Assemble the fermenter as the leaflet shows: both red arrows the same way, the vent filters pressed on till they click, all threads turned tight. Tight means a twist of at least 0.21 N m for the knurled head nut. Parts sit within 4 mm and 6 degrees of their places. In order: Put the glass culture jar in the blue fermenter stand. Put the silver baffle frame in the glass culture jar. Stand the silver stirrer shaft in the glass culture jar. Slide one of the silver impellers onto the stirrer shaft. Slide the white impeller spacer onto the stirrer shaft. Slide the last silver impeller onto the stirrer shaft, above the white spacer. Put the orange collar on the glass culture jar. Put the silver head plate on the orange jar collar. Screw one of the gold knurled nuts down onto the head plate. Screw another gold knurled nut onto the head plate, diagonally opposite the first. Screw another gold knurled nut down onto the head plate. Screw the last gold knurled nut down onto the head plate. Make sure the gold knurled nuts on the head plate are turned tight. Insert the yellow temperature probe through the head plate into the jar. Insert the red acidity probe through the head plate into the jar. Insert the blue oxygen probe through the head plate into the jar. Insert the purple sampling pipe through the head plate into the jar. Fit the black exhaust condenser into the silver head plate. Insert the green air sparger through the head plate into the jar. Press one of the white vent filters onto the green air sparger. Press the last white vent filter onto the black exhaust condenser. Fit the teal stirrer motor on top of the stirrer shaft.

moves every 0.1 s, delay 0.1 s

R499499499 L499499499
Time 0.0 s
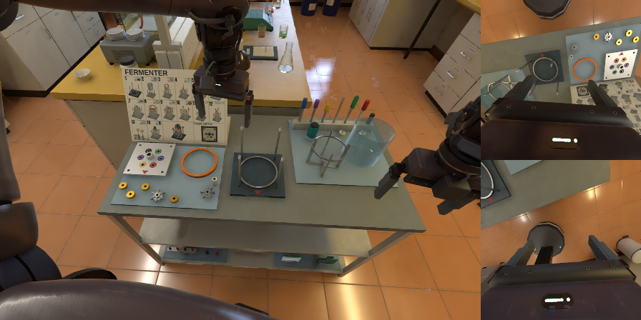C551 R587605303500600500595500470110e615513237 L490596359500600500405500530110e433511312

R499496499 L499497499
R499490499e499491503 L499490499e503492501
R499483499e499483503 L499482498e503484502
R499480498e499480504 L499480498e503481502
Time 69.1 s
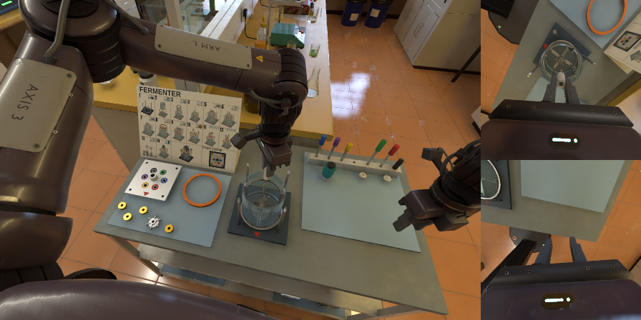C551 R594624298500600500600500506034e624534234 L519625339500600500470500595016e451530322

L498512500
L498514500
L498511500
L498506498
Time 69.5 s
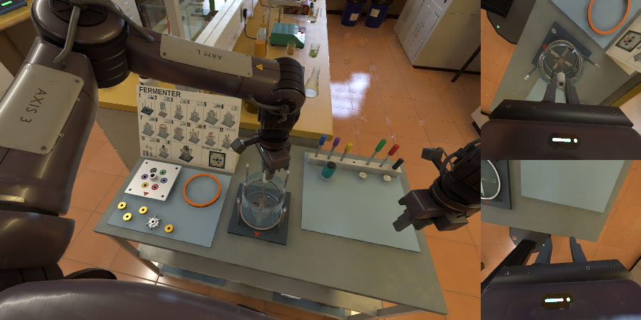C551 R594624298500600500600500506034e624534234 L519630339500600500470500595016e451532323

L499501498
hold
hold
hold
hold
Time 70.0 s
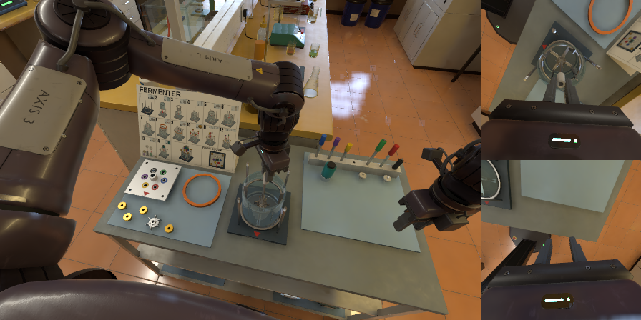C551 R594624298500600500600500506034e624534234 L519631339500600500470500595016e451533323

L498499500
hold
L498500499
L498500499
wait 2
L499500499
L499502499
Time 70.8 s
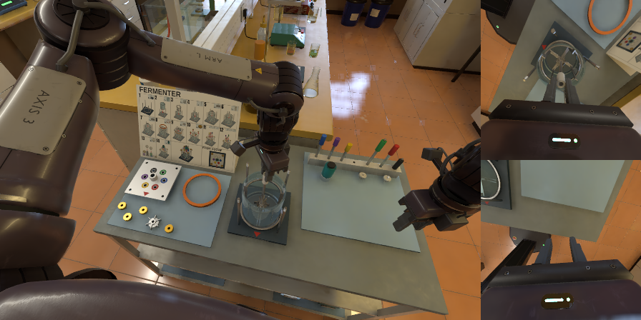C551 R594624298500600500600500506034e624534234 L519631339500600500470500595016e451533323

L498504499
L498505499
L498505499
L499504499
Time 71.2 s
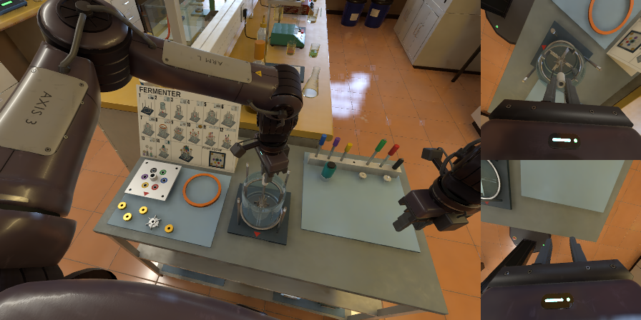C551 R594624298500600500600500506034e624534234 L519633339500600500470500595016e451534323

L499503499
hold
hold
hold
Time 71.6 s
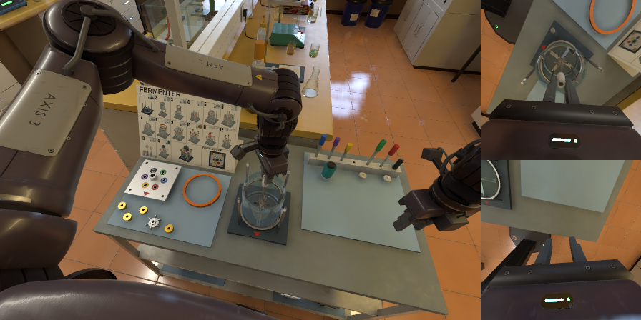C551 R594624298500600500600500506034e624534234 L519634339500600500470500595016e452535324

L498509499
L498519500
L499525500e508514502
L499527499e511512501
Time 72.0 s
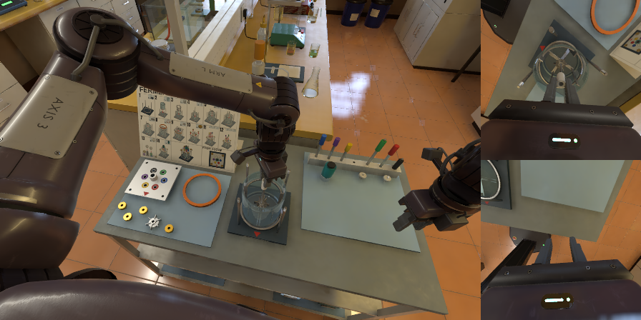C551 R594624298500600500600500506034e624534234 L519640339500600500470500595016e452538324

L499528499e508516502
L499527499e507518502
L498526499
L498523499
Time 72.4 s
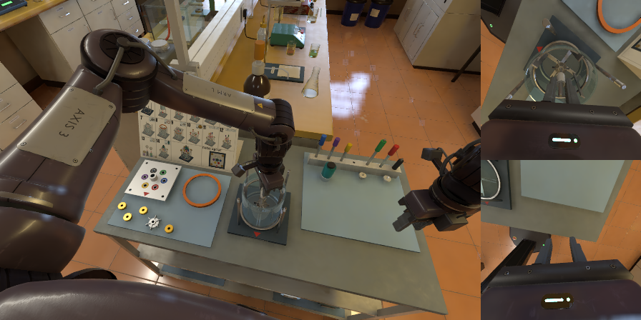C551 R594624298500600500600500506034e624534234 L518653339500600500470500595016e455544325

L499517499
L499511499500500500512
L499505499
hold
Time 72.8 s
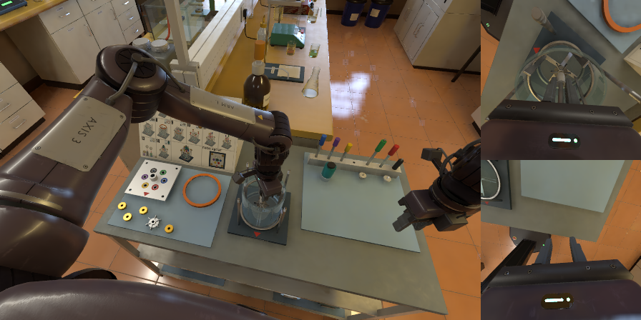C551 R594624298500600500600500506034e624534234 L519660339500600500470500595016e457549325

hold
hold
hold
hold
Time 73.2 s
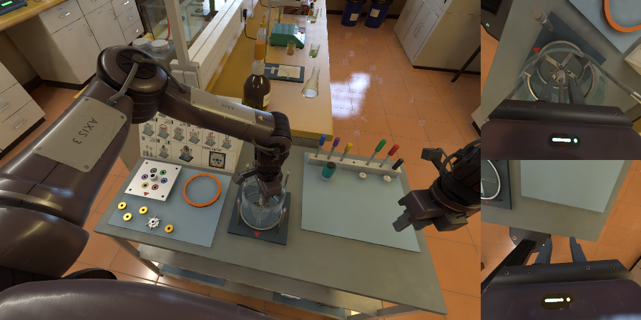C551 R594624298500600500600500506034e624534234 L519660339500600500470500595028e457550325

hold
L498489500
L498478499
L499472499
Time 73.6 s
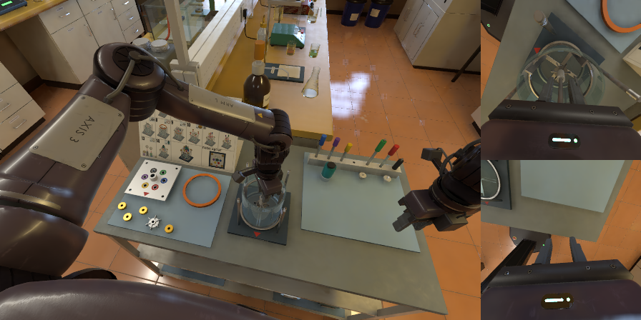C551 R594624298500600500600500506034e624534234 L518657339500600500470500595028e457549325

L499469499e498481498
L499467500
L499467499
L499465499
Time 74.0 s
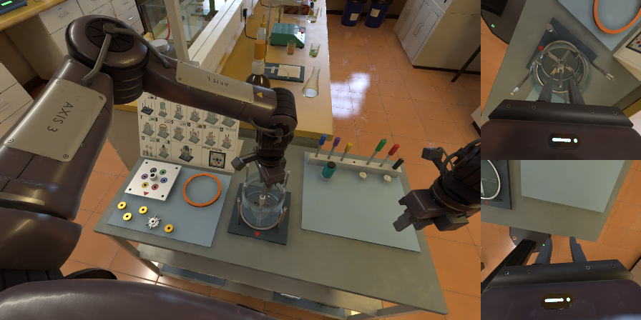C551 R594624298500600500600500506034e624534234 L519644339500600500470500595028e454540324

L495466499500501500504
L478478497500503500500
L460493495500505500510e466490497
L447508493500507500500
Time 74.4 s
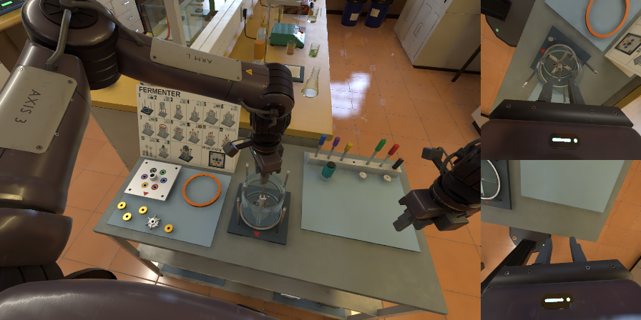C551 R594624298500600500600500506034e624534234 L515631339500600500472500596028e447533323

L442518493500508500514
L441522493500508500500
L442523492500508500506
L443523492500508500500e451517485
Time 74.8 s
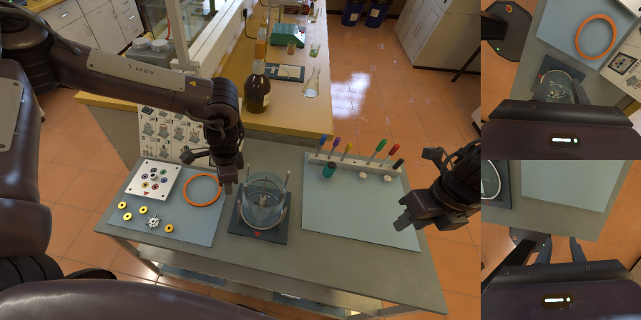C551 R594623298500600500600500506034e625534234 L488639336500600500485500599049e427534321

L442522492500508500505e449528480
L441523492500508501500e448533474
L441523493500507501506e453526469
L441523493500507500500e458520465
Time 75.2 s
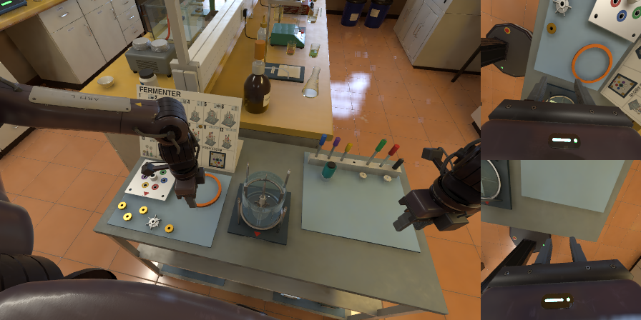C551 R594624298500600500600500506034e625534234 L462650333500600500497500600060e403545311

L443522492500508500505e464516464
L443522492500508501500e469513462
L446523493501508500500e477512465
L457528495501506500500e487508478
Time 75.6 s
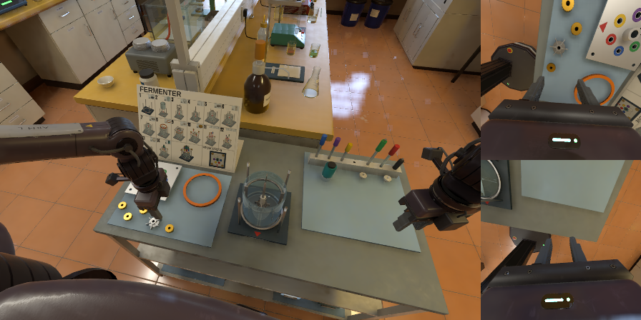C551 R595624298500600500600500506034e625534234 L437660330500600500509500600065e386553295

L470531496500504501500e497507494
L485527498
L496520500500501500503
L500510499
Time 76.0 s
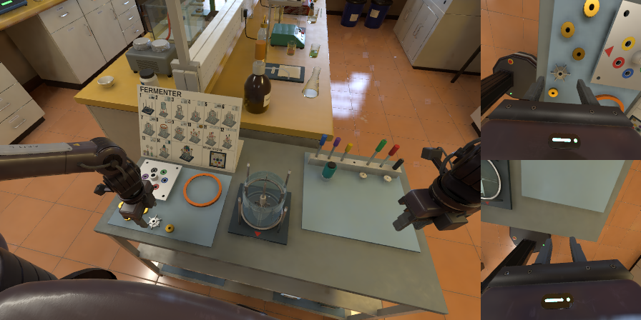C551 R595624299501600500600499506034e625534235 L425673330500600500514500599065e383556289

hold
hold
hold
hold
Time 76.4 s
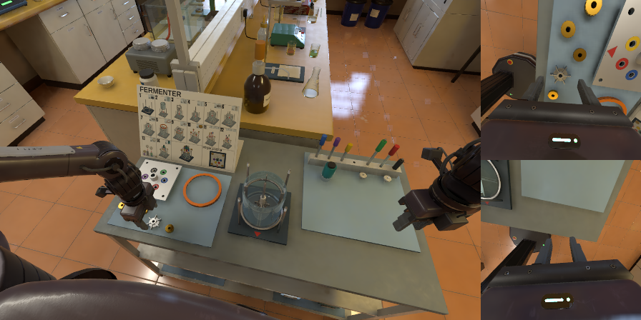C551 R595624298500600500600500506034e625534234 L425675329500600500514500599068e383557290

hold
hold
L500499499
hold
L501499498
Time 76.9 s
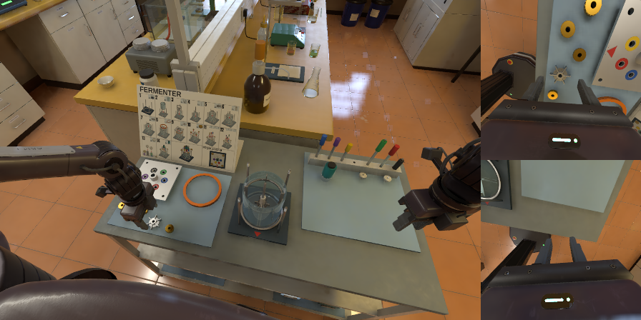C551 R595624299500600500600500506034e625534234 L425675329500600500514500599068e383557290

hold
L501499499
hold
hold
L500507499
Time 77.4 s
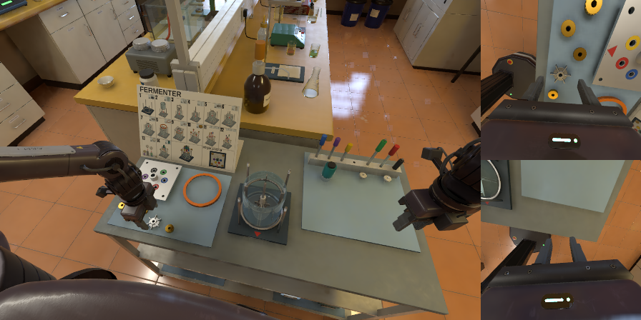C551 R595624299500600500600500506034e625534234 L426674329500600500514500599068e383557290

L500515499501500500500
L500518498
L500518499
L500516499e506510507
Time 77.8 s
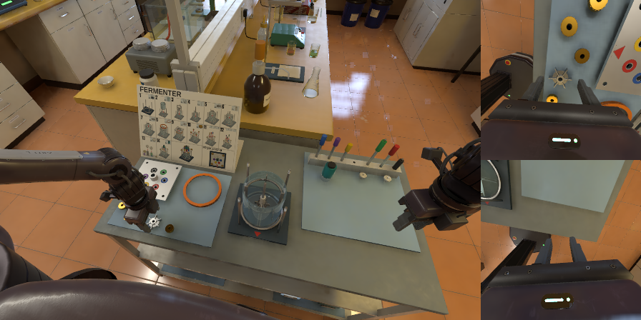C551 R595624299500600500600500506034e625534234 L426681329500600500514500599068e385559293

L500512499
L500506498
hold
hold
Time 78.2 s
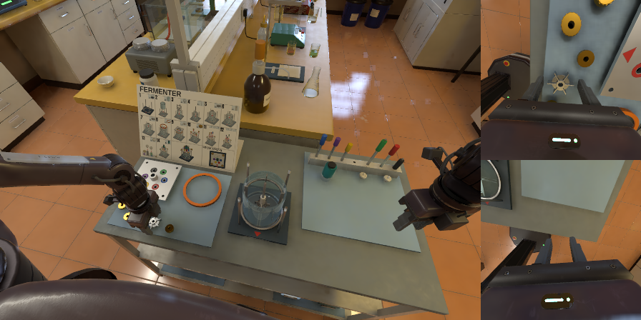C551 R595623298500600500600500506034e625534234 L426686329500600500514500599068e387561295

L500499499500500500460
L500499499500500500460
L500499500500500500460
hold
L501499499
L501499499500500500460
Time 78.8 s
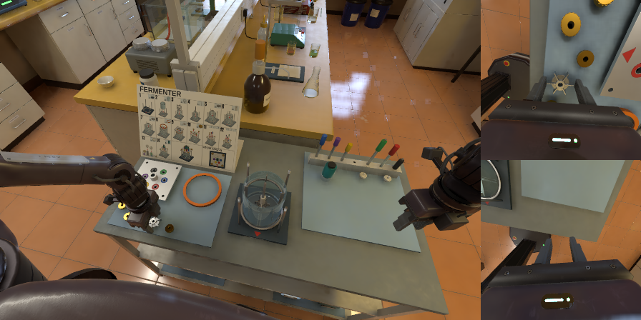C551 R595623299500600500600500506034e625534234 L426685329500600500514500599052e387561295

L500500499500500500490
L500500499500500500490
L500500499500500500490
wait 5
L500489499
L502478499
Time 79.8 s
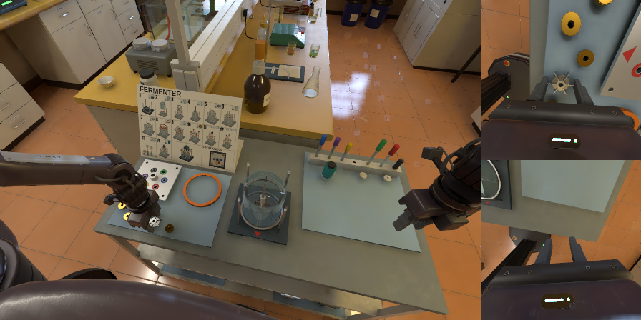C551 R595623299500600500600500506034e625534234 L426685329500600500514500599051e387561295

L513470500
L526466501
L539465504
L549466505
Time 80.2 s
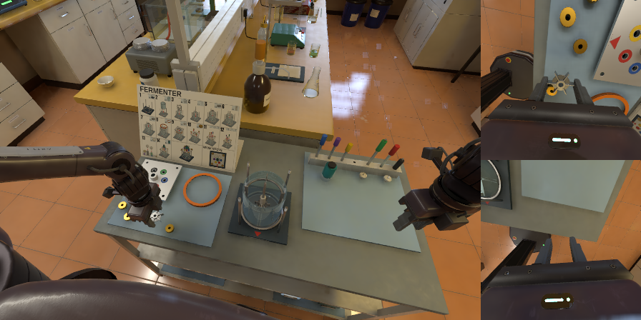C551 R595623299501600500600499506034e625534234 L432673330500600500514500599051e385558293

L553466506
L553466505e526493531
L552466504e531491532
L552465505e534491531
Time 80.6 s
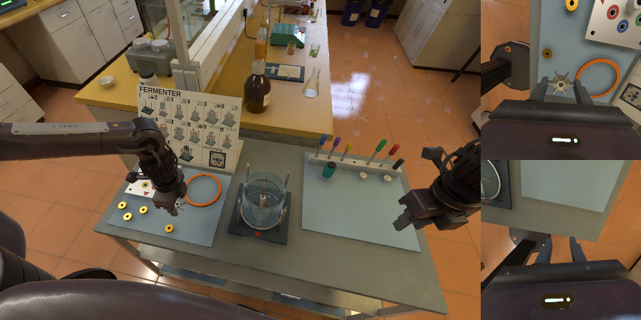C551 R595624299500600500600500506034e625534234 L454659332500600500514500599051e394557303

L552465505e538487531
L553466504e544474529
L553466505e549462525
L552465505e553461519
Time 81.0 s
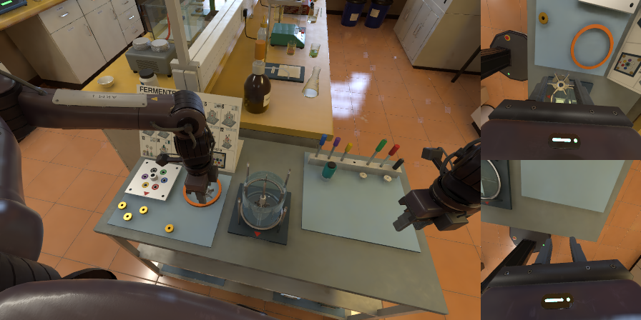C551 R595624298500600500600500506034e625534234 L477643334500600500514500599051e411549316

L551465505e549465512
L551466505e551469507
L551466505e550474503
L548469504e548478499
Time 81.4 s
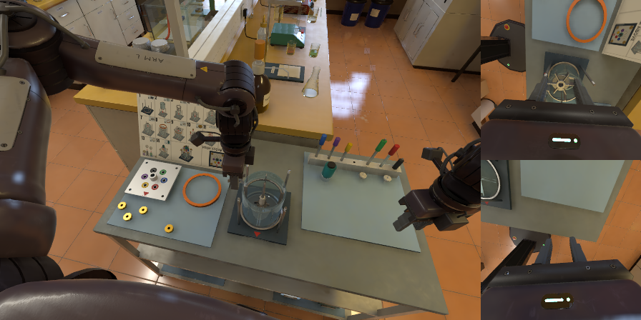C551 R594624298500600500600500506034e624534234 L497630337500600500514500599051e433533322

L537484503e539485497
L525499502e529495498
L511510502
L502514501
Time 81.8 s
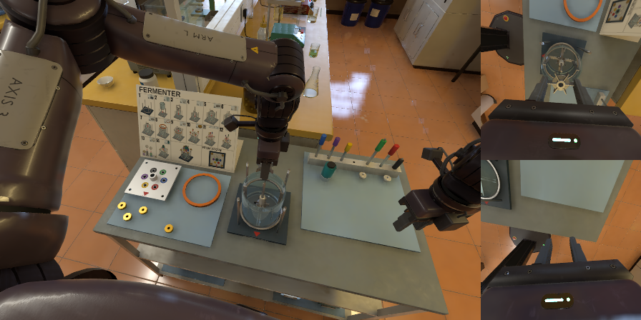C551 R594624298500600500600500506034e624534234 L516620338499600500514500599051e449526321

L498510499
hold
L498499499
L499499499
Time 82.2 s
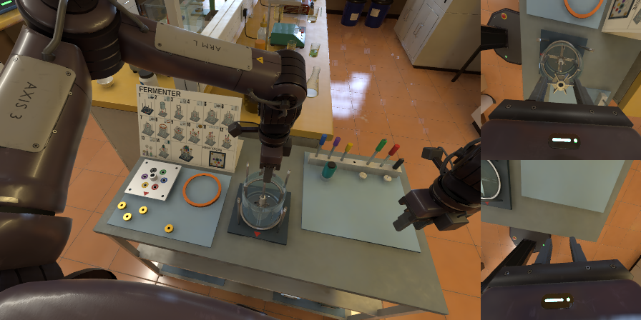C551 R594623298500600500600500506034e624534234 L519625339500600500514500599051e451528321

hold
hold
L497500500
hold
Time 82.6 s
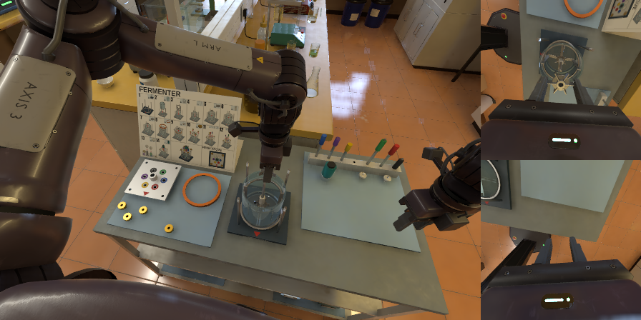C551 R594623298500600500600500506034e624534234 L519625339500600500514500599051e451528322

hold
L498499499
hold
hold
L498507499
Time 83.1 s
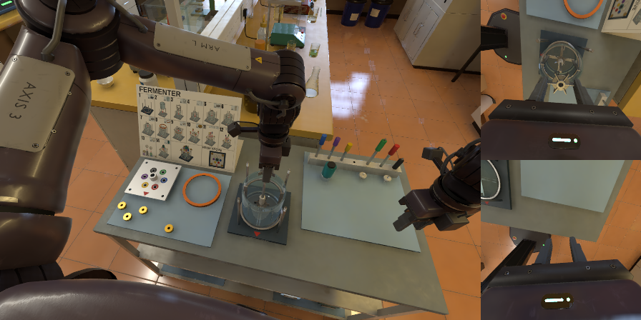C551 R594623298500600500600500506034e624534234 L518625339500600500514500599051e451528322

L498514499
L499518499
L499518499
L499516499
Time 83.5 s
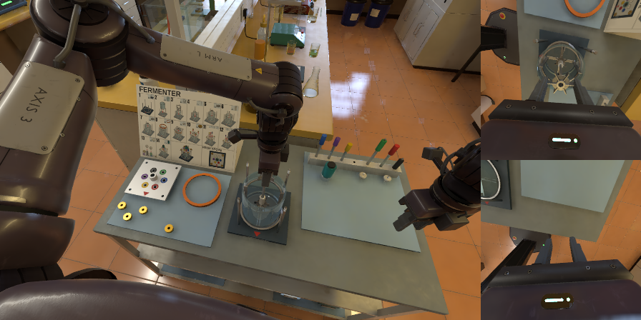C551 R594623298500600500600500506034e624534234 L518632339500600500514500599051e451531323

L498512499
L498507499
hold
hold
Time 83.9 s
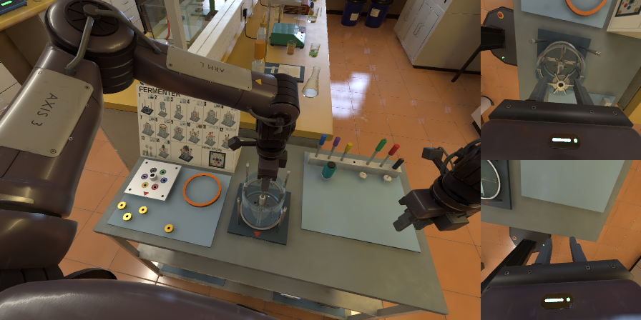C551 R594623298500600500600500506034e624534234 L518637339500600500514500599051e452535323

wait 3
L499501499
L499503499
L498504499
L498505499
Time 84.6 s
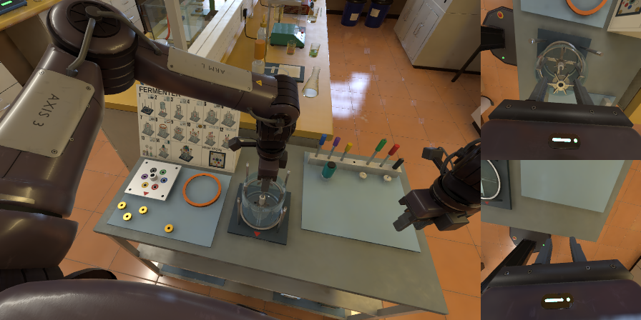C551 R594623298500600500600500506034e624534234 L518637339500600500514500599051e453535324

L499505499
L499504499
hold
hold
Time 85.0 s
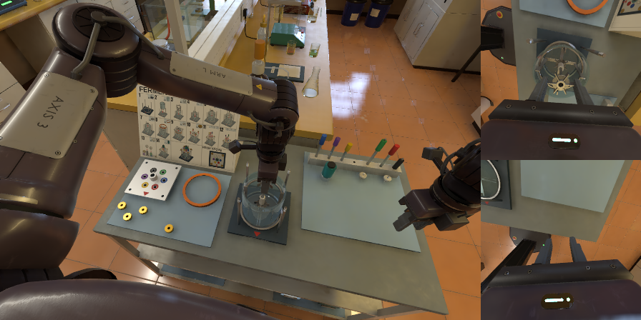C551 R594623298500600500600500506034e624534234 L518639339500600500514500599051e453537324

hold
hold
L499509499e506502500
L499519499e508509501
L499525499
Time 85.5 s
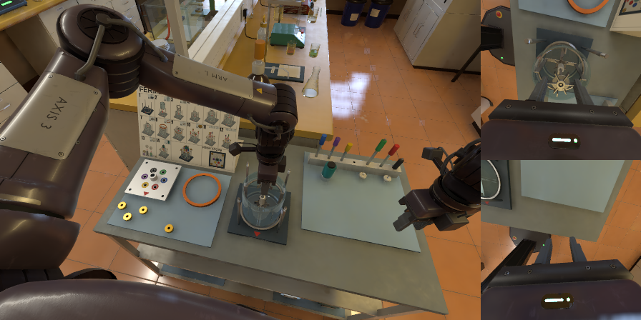C551 R594623298500600500600500506034e624534234 L518643339500600500514500599051e454537324

L498526499
L498524500
L498521499
L499516499
